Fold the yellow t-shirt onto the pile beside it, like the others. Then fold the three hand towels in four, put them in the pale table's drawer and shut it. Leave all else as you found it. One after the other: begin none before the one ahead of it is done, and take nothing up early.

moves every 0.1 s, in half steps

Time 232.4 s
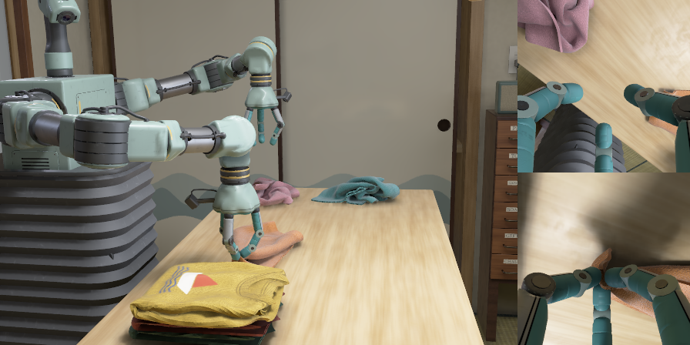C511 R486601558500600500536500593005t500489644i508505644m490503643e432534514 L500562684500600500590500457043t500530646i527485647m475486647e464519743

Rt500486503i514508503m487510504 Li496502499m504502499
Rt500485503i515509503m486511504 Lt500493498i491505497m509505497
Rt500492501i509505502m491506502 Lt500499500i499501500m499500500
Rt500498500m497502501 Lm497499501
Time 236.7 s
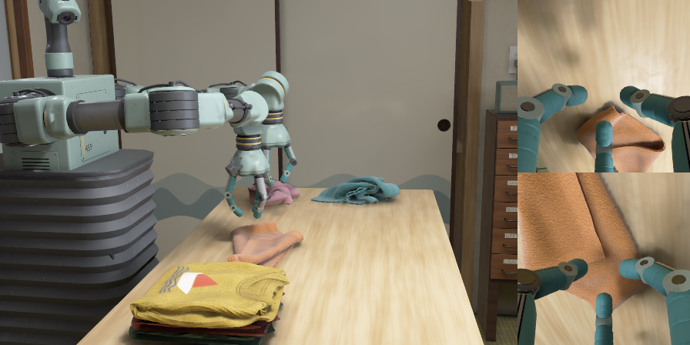C511 R492593612500600500444500583037t500474647i522513647m477514647e457526551 L507584658500600500599500515037t500526646i523487647m477487647e478537721

hold
R498496496
hold
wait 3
R499504498t500494500i506503500m495502500
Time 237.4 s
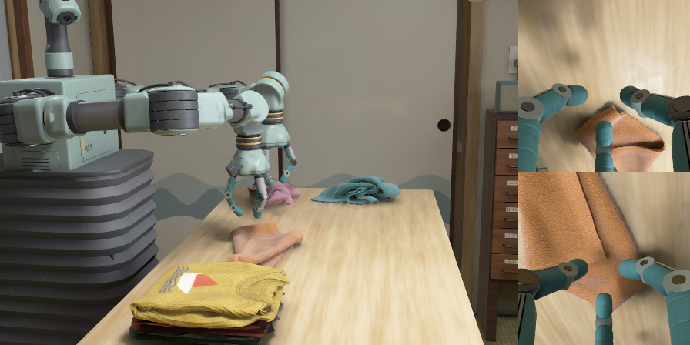C511 R492593611500600500444500583037t500474647i522513647m477514647e457526551 L507584658500600500599500515037t500526646i523487647m477487647e478537721

R502510495
R507520490
R509526487i502501500
R509532487
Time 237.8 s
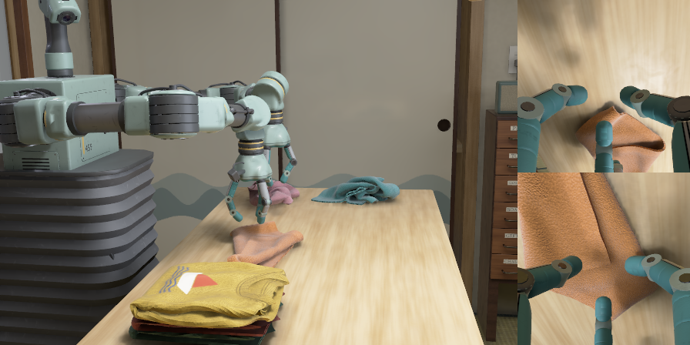C511 R494597610500600500444500583048t500468647i528516647m472516647e457528551 L507584658500600500599500515037t500526646i523487647m477487647e478537721

R508534490
R504536494
R500536496
R499538498
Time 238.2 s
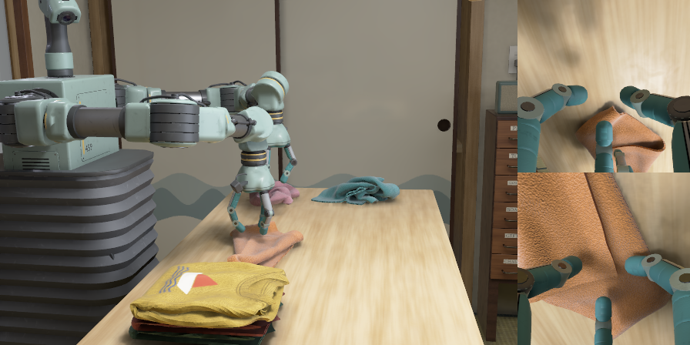C511 R495603609500600500444500583048t500468647i528516647m472516647e457532551 L507584658500600500599500515037t500526646i523487647m477487647e478537721

R497536499
R497532499
R497524499
hold
